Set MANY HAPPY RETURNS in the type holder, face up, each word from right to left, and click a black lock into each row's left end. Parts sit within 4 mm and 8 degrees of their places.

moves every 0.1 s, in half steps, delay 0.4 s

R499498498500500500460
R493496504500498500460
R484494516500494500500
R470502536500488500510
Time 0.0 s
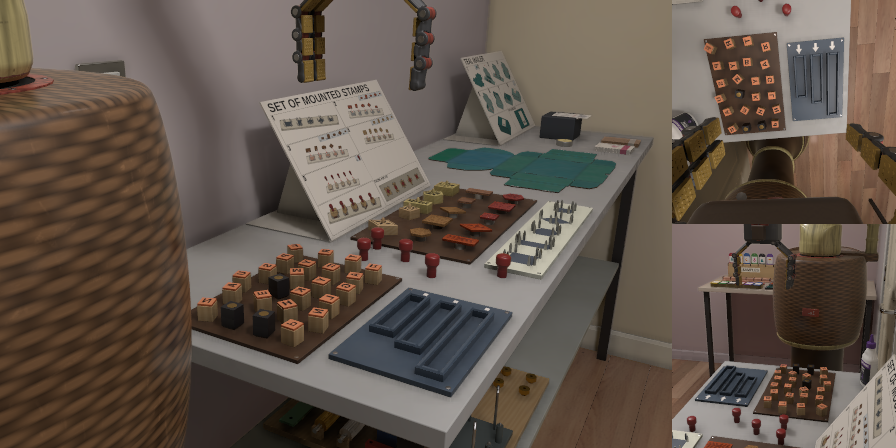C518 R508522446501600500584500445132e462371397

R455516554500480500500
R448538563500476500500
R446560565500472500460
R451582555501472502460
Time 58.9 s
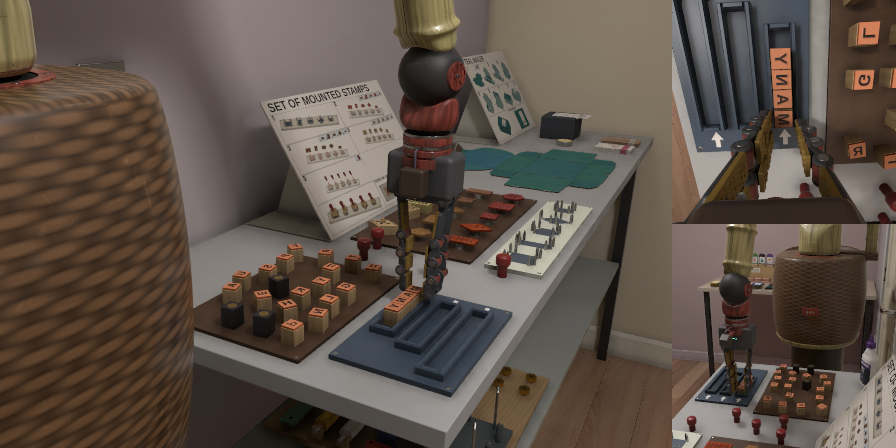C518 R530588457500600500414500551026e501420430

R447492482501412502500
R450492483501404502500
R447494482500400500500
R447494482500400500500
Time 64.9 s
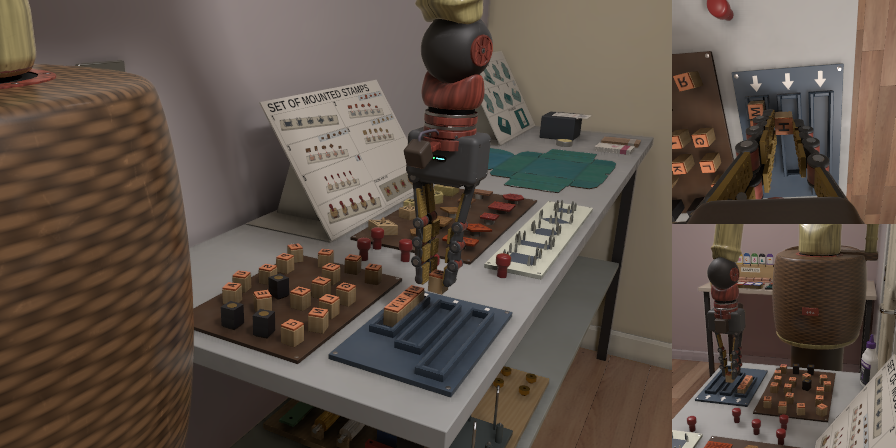C518 R536581447499600500585501447019e505414422

hold
hold
hold
R496496501
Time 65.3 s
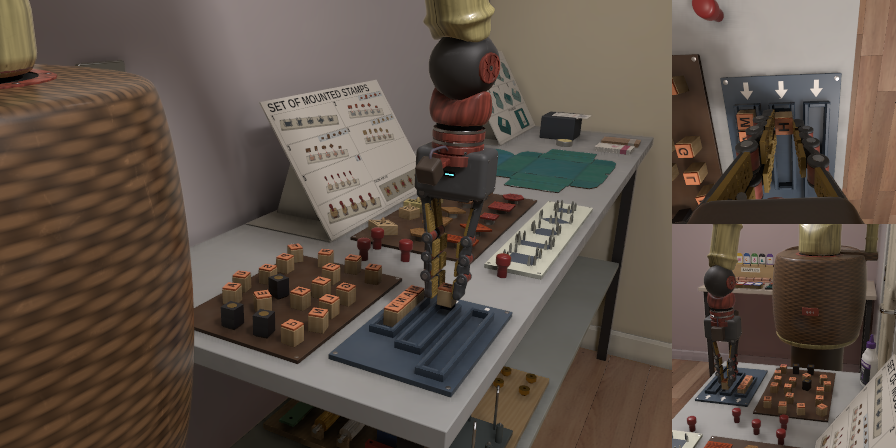C518 R538585447500600500586500449019e506418423

R494496502
hold
hold
hold
R497500499
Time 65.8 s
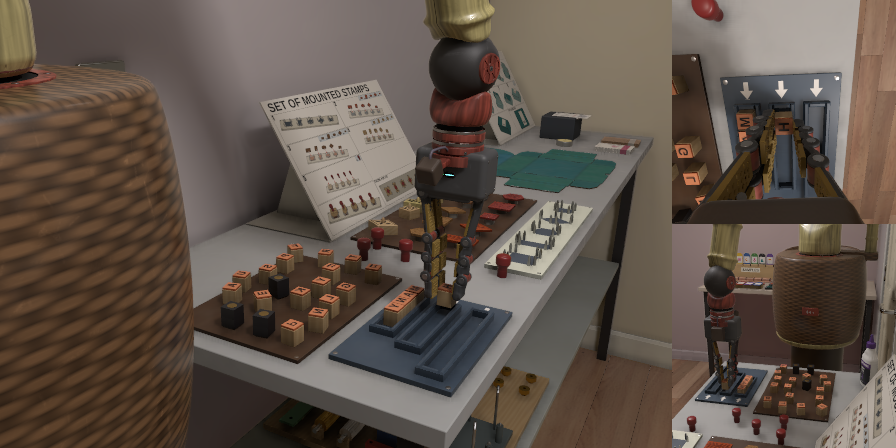C518 R538585447500600500586500449019e506418423

R497506499
R497510499
R500510500
R501508502501500497500
R499506503
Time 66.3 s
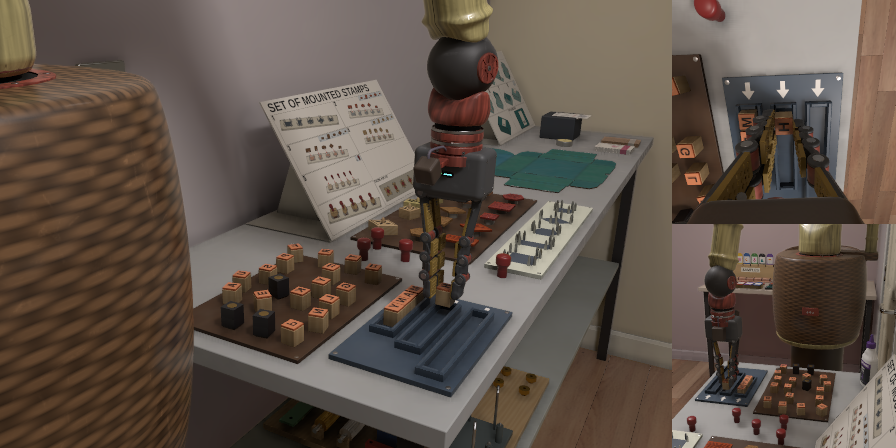C518 R537585448500600500586500449019e506418423

R498502501
hold
hold
R498498501500500500510
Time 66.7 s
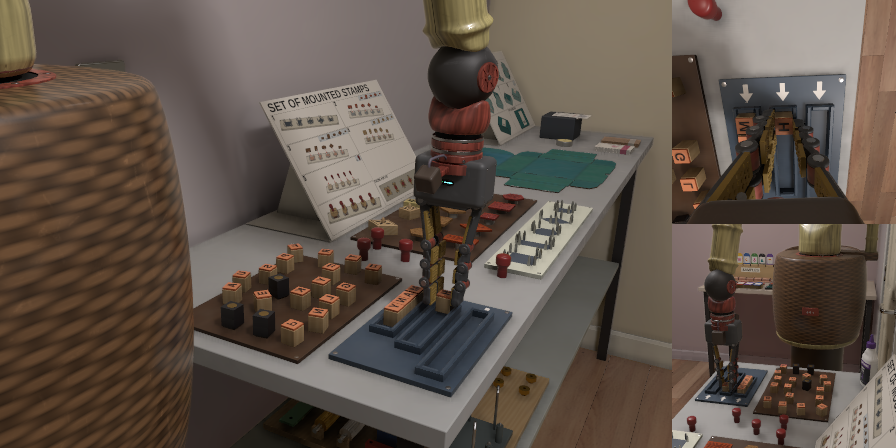C518 R538588448500600500586500449019e507421424

R498498501500500500507
hold
hold
R497496499
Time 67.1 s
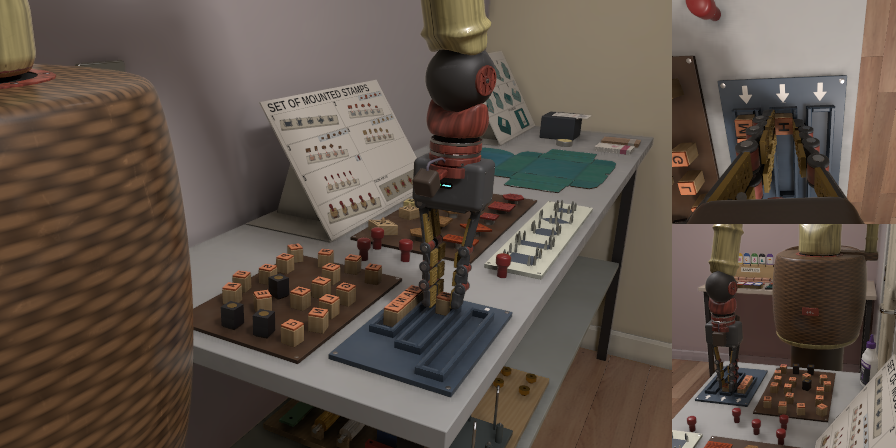C518 R537589448500600500586500449019e507421424

hold
R497486499
R497468499
R481458500
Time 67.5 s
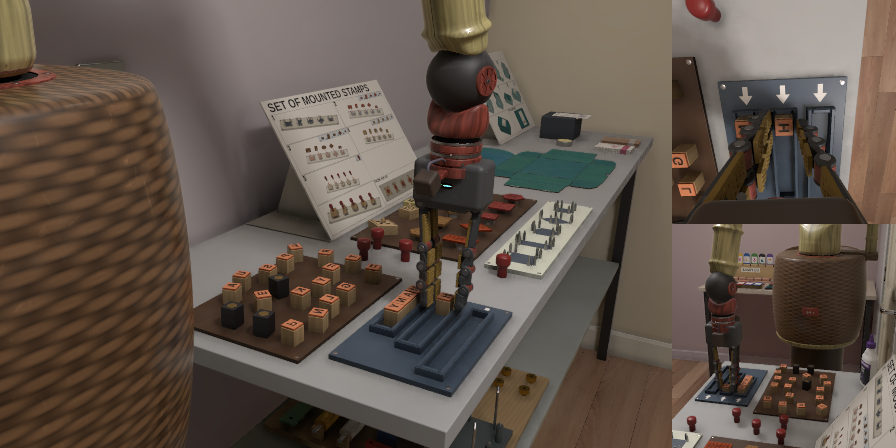C518 R538589448500600500586500449029e507421424

R452462502500498500500
R419476505500494500500
R397482508500490500500
R382488509500488500500
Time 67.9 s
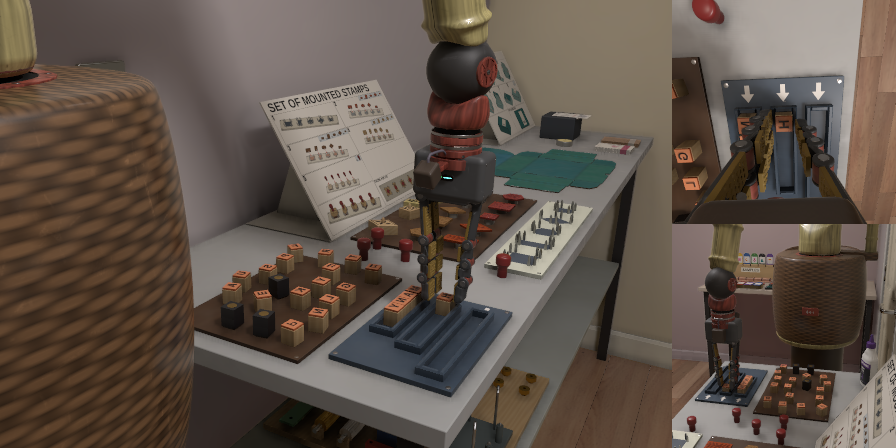C518 R538585448500600500586500449026e506419423

R378490508500488500500
R377494506501488502500
R377496506501488502500
R378498508501488502500
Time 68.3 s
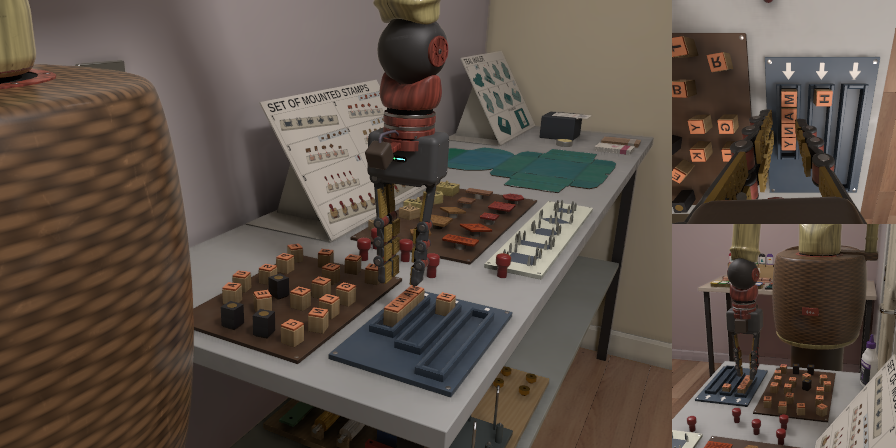C518 R523581449501600500588500453027e498411427

R380498508500486500500
R384500506498486501500
R390504506498488501500
R412506507500490500500
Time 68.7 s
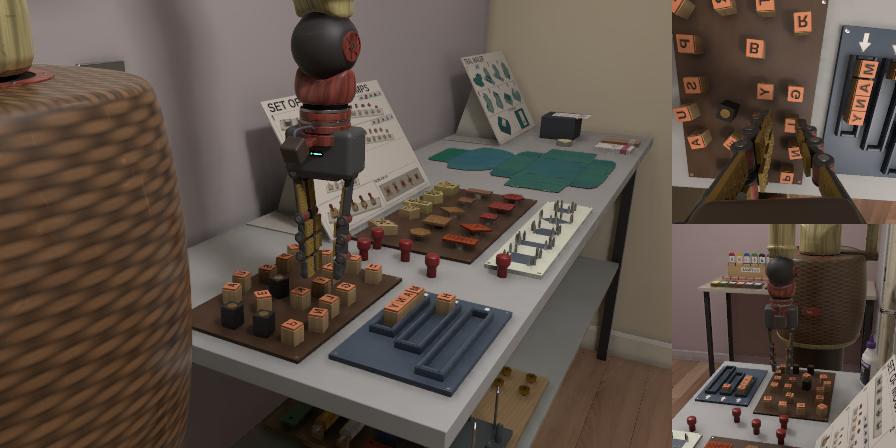C518 R494580452501600501592500462027e484407435

R440506504500492500500
R469504502
R490500501
hold
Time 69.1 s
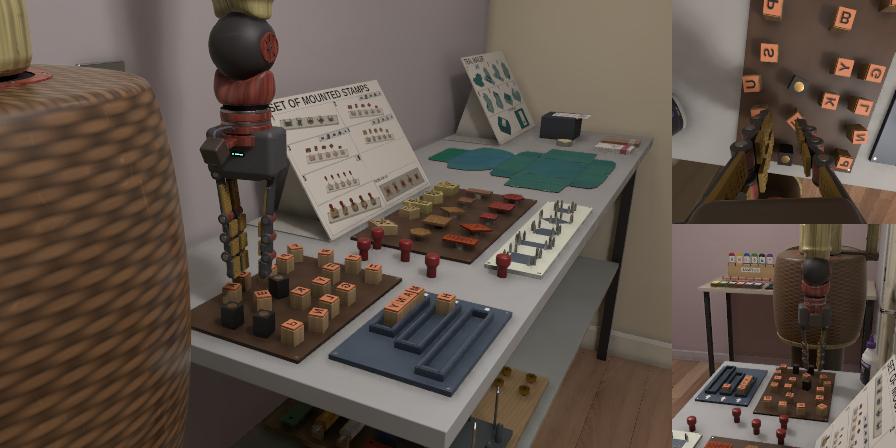C518 R472580453501600501595500469027e468407444

hold
hold
hold
hold
